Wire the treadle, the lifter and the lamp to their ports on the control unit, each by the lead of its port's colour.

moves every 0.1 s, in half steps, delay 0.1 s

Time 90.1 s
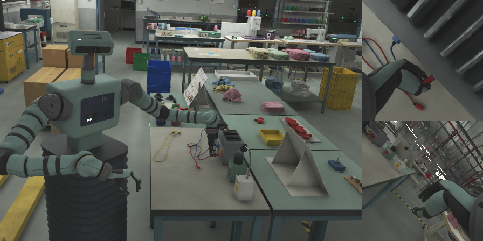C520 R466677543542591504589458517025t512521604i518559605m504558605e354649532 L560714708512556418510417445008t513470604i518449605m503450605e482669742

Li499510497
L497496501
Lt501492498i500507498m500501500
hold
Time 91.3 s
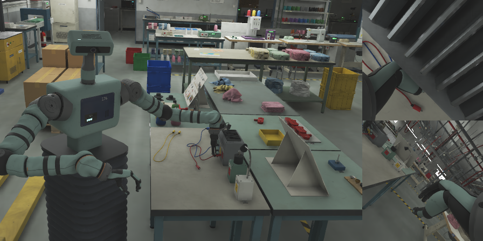C520 R465677543542591504589458517025t512521604i518559605m504558605e354649532 L563714708511556418512418445009t513470604i518449606m503450605e486667739

L504496500
Lt502489496i499508497m501503498
Lt503488496i499509497
Li500510496
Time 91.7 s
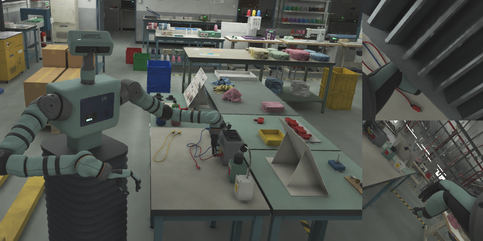C520 R465677543542591504589458517025t512521604i518559605m504558605e354649532 L563714708511556418513418445008t512470604i517449605m503450605e487667739

hold
hold
L504496500t505476489i499518493m500508497
L504494500t508462474i498528484m500514493
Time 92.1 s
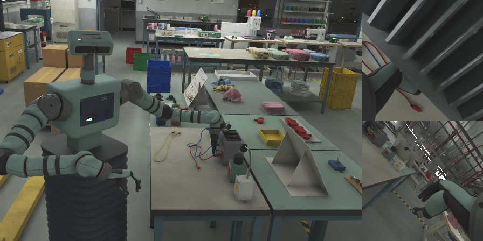C520 R465677543542591504589458517025t512521604i518559605m504558605e354649532 L563714708511556418513418445008t512470604i518449605m504449605e487667739

L507494499t510456464i498534478m501518491
L507494499i497534477m501517490
L509494500t509457465i498535478m503518490
L512494499m503519490
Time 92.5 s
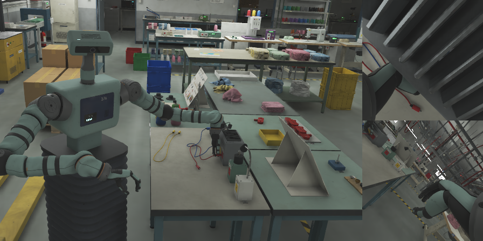C520 R465677543542591504589458517025t512521604i518559605m504558605e354649532 L564713708511557418513418445005t512467603i518449605m503450605e487667738

L514492498i498536477
L516492499
L514492498t511457465i498537476m503521489
hold
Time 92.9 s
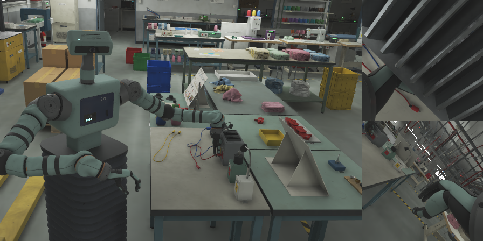C520 R465677543542590504589458517025t512521604i518559605m504558605e354649532 L565713708511557418513418445005t511466602i517448606m501449606e489666737

hold
hold
hold
L503496499
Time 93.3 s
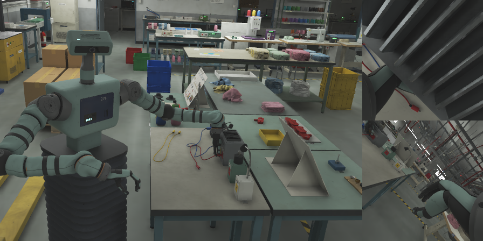C520 R465677543542590504589458517025t512521604i518559605m504558605e354649532 L565713708511557418513418445005t512465602i518447606m503448606e489666737

L496498500
L496500500
L496500500
hold
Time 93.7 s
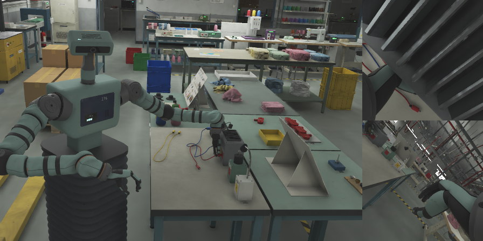C520 R466677543542591504589458516025t512521604i518559605m504558605e354649532 L565713708511556418513418445005t513466603i518448606m504449606e488666738

hold
Lt509458466i497536478m500522488
Lt506466478i497529485m500515492
Lt501491496i499510495m500503496
Lt500511502i499496499m499494499
Lt500514501i499494499m499492499
Lt500514501i499493500m499492500
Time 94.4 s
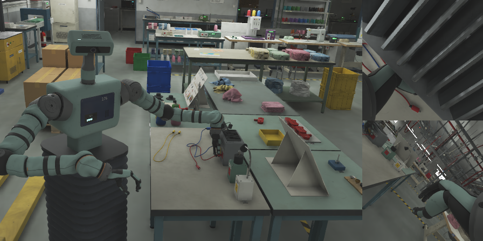C520 R466677543542591504589458517025t512521604i518559605m504558605e354649532 L565713708511556418512418445008t513468603i519447605m504448605e488666738

Lm500496500
Lt500503500i500499500m500499500
L496494503t500499500
L492482516m500501500
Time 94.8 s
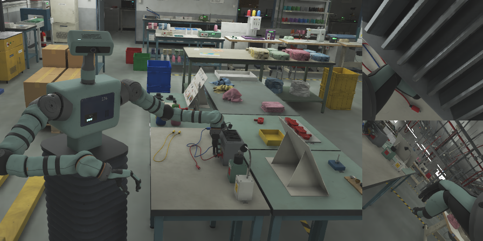C520 R465677543542591504589458517025t512521604i518559605m504558605e354649532 L564713708511556418512418445028t513481604i518441605m503441605e488667738

L481468533
L457450541504504497500e461486550
L437438540508508493500e446480562
L444450530518518487500e450482551
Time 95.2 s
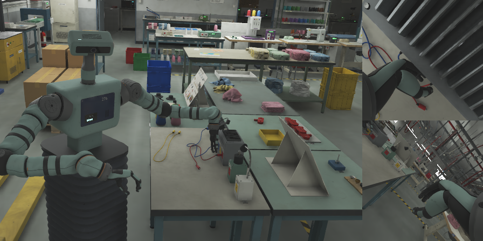C520 R466677543542591504589458517025t512521604i518559605m504558605e354649532 L560707714511557419511418444025t513480604i518442605m503442605e483664745

L461468518531530480500e467488530
L476484508536534478500e476498517
L482492504537534476500
L483494507537534476500
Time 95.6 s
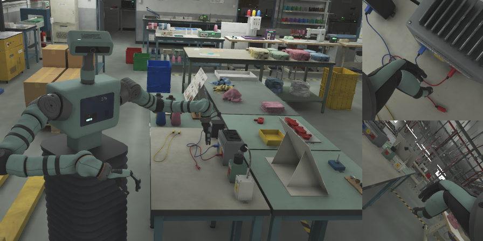C520 R465677543542591504589458517025t512521604i518559605m504558605e354649532 L550700719506572431488432428025t513480604i518442605m503442605e474662753

L483494507537534476500
L481494506535534475500
L481494506535534475500
L481494506537532476500
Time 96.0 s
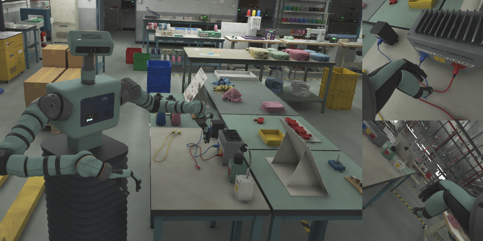C520 R466677543542591504589458517025t512521604i518559605m504558605e354649532 L547700721505588453457459419025t513480604i518442605m503442605e468662756

L481496506537532476500
L482496504535534475500
L481496506535534475500
L478496507537532476500
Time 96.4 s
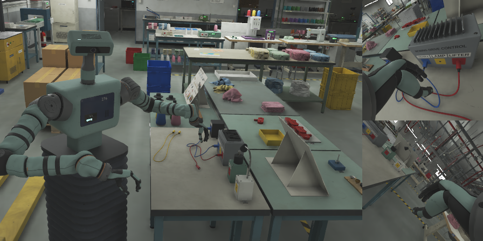C520 R466677543542591504589458517025t512521604i518559605m504558605e354649532 L544700723514596477432492427025t513479604i518442605m503442605e460663759

L478496507537532476500
L481498506534532477500
L484500505531528480500
L487498504522522484500
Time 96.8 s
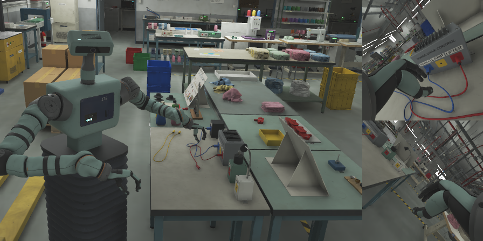C520 R465677543542591504589458517025t512521604i518559605m504558605e354649532 L540700725528596500418524448025t513479604i518442605m503442605e452660763

L491498504515516488500
L494498504508508493500
hold
L499496502
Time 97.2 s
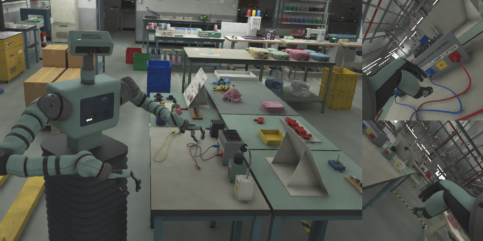C520 R465677543542591504589458517025t512521604i518559605m504558605e354649532 L538700726537592508415537463025t513479604i518442605m503442605e448657765

hold
hold
hold
hold
L499498502e506494501
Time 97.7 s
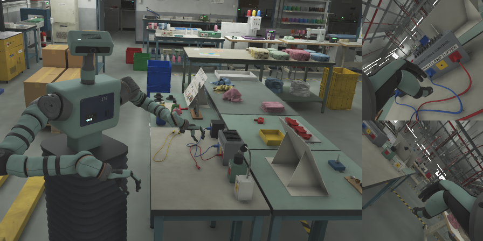C520 R465677543542591504589458517025t512521604i518559605m504558605e354649532 L538700726537592508415537463025t513479604i518442605m503442605e448657765

hold
hold
B501499500
B505493500
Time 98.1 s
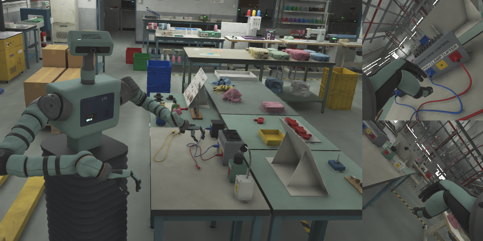C520 R465677543542591504589458517025t512521604i518559605m504558605e354649532 L538700726537593508415537463025t513479604i518442605m503442605e448656765

B511481500
B519468500
B525459499
B528454499
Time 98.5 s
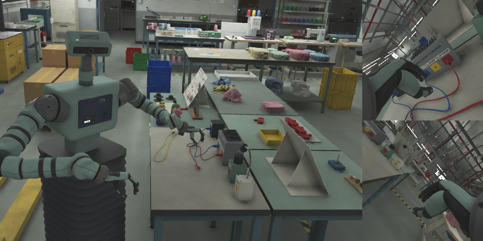C520 R464676533542591503589458517025t512521604i518559605m504558605e352649523 L536701716537593507415537462025t513479604i518442605m503442605e447656756

B528454499
B525459500
B519468500
B512479500
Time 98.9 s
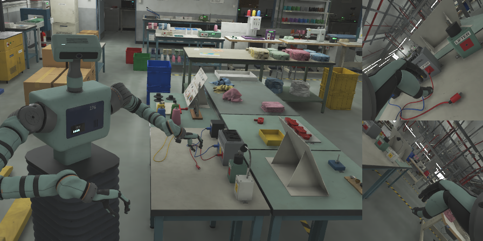C520 R460678507542590505589457516025t512521604i518559605m504558605e349649500 L533699690537592508415538463025t513479604i518442605m503442605e444656733

B505492500
hold
hold
L502498501500500500500
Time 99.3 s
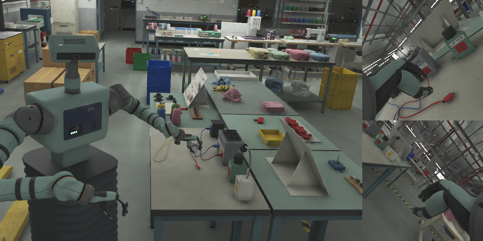C520 R459677505542591504589458516025t512521604i518559605m504558605e347649494 L532700688537593508415537463025t513479604i518442605m503442605e442656727

hold
hold
L496496498
hold
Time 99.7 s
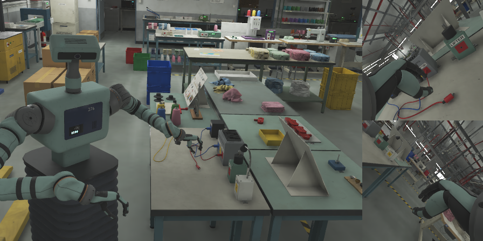C520 R459678504542591504589458516025t512521604i518559605m504558605e348649494 L533700688537592508415537463025t513479604i518442605m503442605e443656727

hold
hold
L501508503497500505500
L505520503495500513500
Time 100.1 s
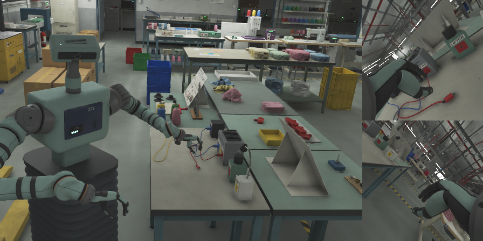C520 R459677505542591504589458516025t512521604i518559605m504558605e348649494 L533701688537593508415537463025t513479604i518442605m503442605e443656727

L507534504491500522500
L510544507488500528500
L512550508486500531500e541482499
L512554508488500532500e547480497
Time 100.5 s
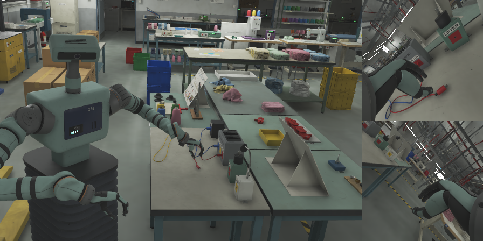C520 R459677505542591504589458516025t512521604i518559605m504558605e348649494 L534710689519598500410518461025t513479604i518442605m503442605e447655727

L510556507490500524500
L506552505493500514500
L499540502496500507500
L497524501
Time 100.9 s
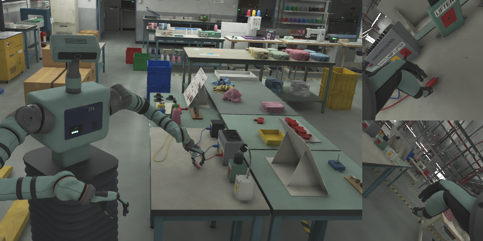C520 R460677505542591504589458516025t512521604i518559605m504558605e348649494 L536723690504600494408501460025t513479604i518442605m503442605e455654725

L497512501
Lm500499501
L497506501t500495499i500503499m500501500
Lt500490498i500507499m500503500
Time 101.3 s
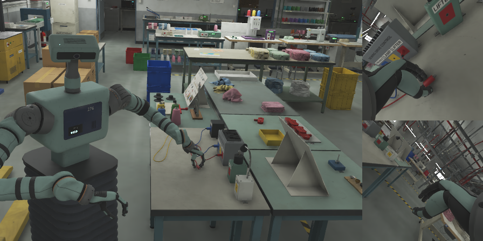C520 R459677504542590504589458516025t512521604i518559605m504558605e348649494 L536724690503600494408501460024t513479604i518442605m503441604e455656724

Lt501488497i500508498m500504499
hold
Lt501493498i499504499m500504500
Lt500495499
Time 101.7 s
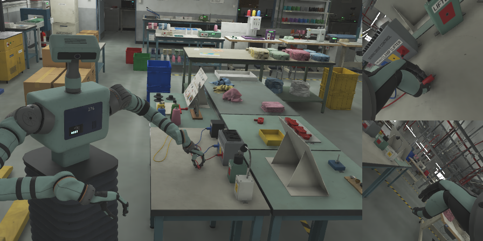C520 R459677505542591504589458516025t512521604i518559605m504558605e348649494 L536725690504600494408501460012t513470602i518448604m503444603e455656724

Li499505499
L497504501t501495499i500506499m500502501
hold
L497504501t501494499i500507499
L497500501t501493498i500507498m500502501
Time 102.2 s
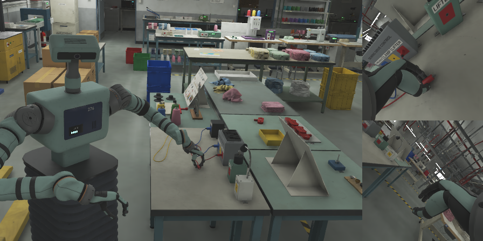C520 R459677504542591504589458516025t512521604i518559605m504558605e348649494 L536725690504600494408501460010t513470603i517448604m503446603e455656724

L497484501
L498460499499498502500t501492497i500508497m500502500
L501428489492488507500t501492498i499508498m500503499
L503410481483478511500e523452512
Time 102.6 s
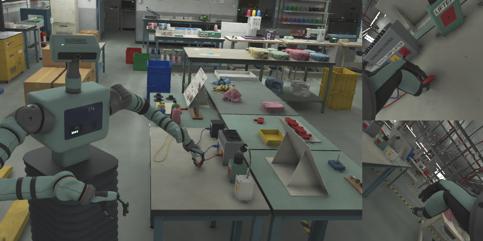C520 R460677505542591504589458516025t512521604i518559605m504558605e348649494 L536721690503600493409500459009t513470603i518448604m503448605e455654725

L506416474475470514500e531456505
L507430468471462517500t502491497i500509497m501503499
L508438466468460519500
L508442466468460519500
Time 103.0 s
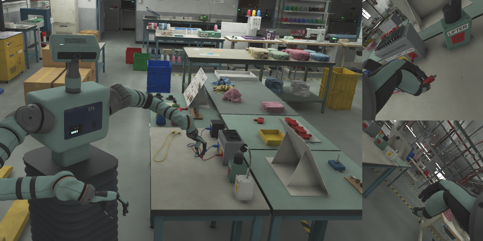C520 R459677505542591504589458516025t512521604i518559605m504558605e348649494 L537704684496597476421482441009t512470603i517449605m503449604e462646726

L508450466468460519500
L507460465468460519500
L505484464469460520500
L507508465469460520500
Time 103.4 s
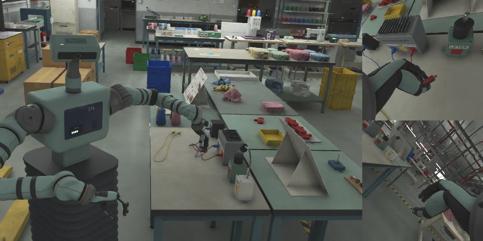C520 R459677505542591504589458516025t512521604i518559605m504558605e348649494 L540693675494587450446455428008t513470603i518449605m504449604e469640724

L507524465468460519500
L505532464466460519500
L505536464469458518500
L508540466470460519500t502490497m499502500
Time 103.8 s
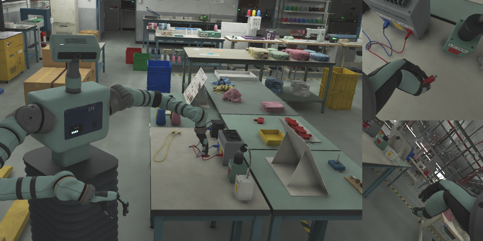C520 R459677505542591504589458516025t512521604i518559605m504558605e348649494 L542698666501571430478432431008t513470603i518449605m504449604e473643721

L523554473474468516500e510562467
L539566482481476511500
L543556491490486506500t501490497m500504499
L538534499
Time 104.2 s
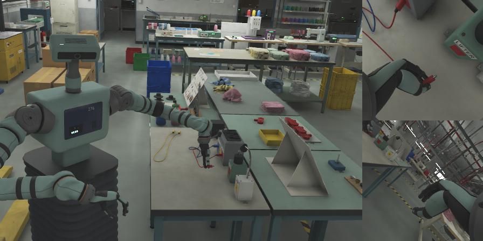C520 R459677505542591504589458516025t512521604i518559605m504558605e347649494 L548709660512557419503418443008t513470603i518449605m503449605e476655714

L521512502
L504500502
hold
hold
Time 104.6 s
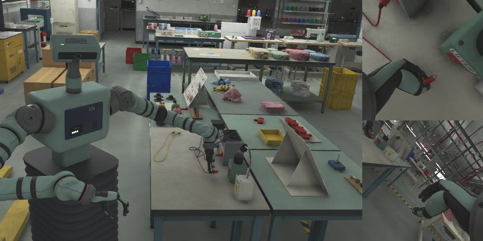C520 R460677505542591504589458516025t512521604i518559605m504558605e347649494 L553715659513556418505417444008t512470604i518449605m503450605e480658709

L499496502
hold
hold
hold
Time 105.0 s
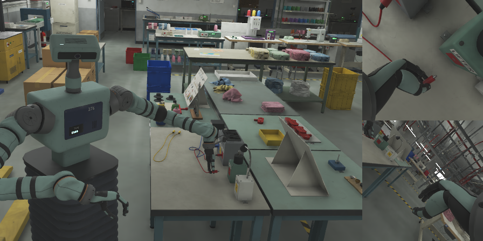C520 R459677505542591504589458516025t512521604i518559605m504558605e347649494 L553714660514556418505417444008t512470604i518449605m503450605e480658709

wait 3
L496496498
hold
hold
L513496502499496502500
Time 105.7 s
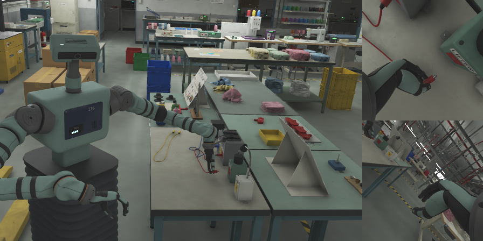C520 R459677505542591504589458516025t512521604i518559605m504558605e347649494 L553714659514556418505417444008t512470604i518449605m503450605e479658709

L529494501499492506500
L538494501500490509500
L539494502500490509500
L534494504500492509500
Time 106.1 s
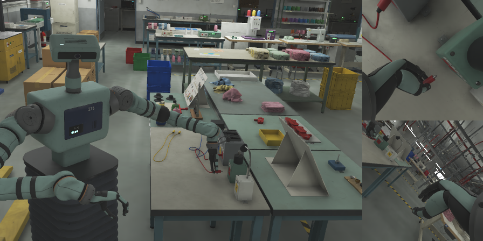C520 R459677505542591504589458516025t512521604i518559605m504558605e347649494 L559714660515556419511417445008t512470604i518449605m503450605e484658705

L526494502499492506500
hold
L502496501
hold
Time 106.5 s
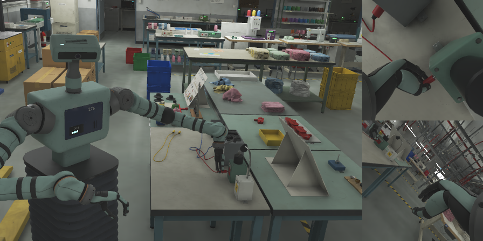C520 R460677505542591504589458516025t512521604i518559605m504558605e347649494 L565714660517556419518418446008t512470604i518449605m503450605e490657699

hold
hold
L501496498501502503500
L503494499500502504500
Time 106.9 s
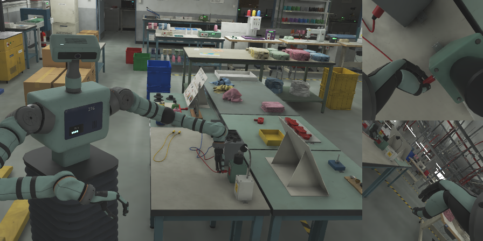C520 R459677505542591504589458516025t512521604i518559605m504558605e347649494 L565714660516557419518418446008t512470604i518449605m503450605e490657699

L504496502
L504496502
L502496501
L502496501
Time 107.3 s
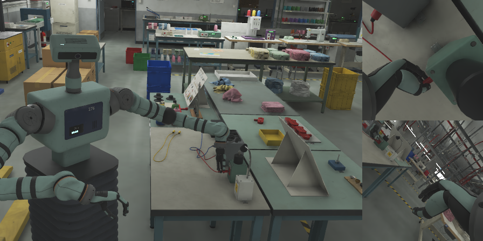C520 R459677505542591504589458516025t512521604i518559605m504558605e347649494 L567713660515557419520418446008t512470604i518449605m503450605e492657697

L503496499
L503496499500500500500
L503496499
hold
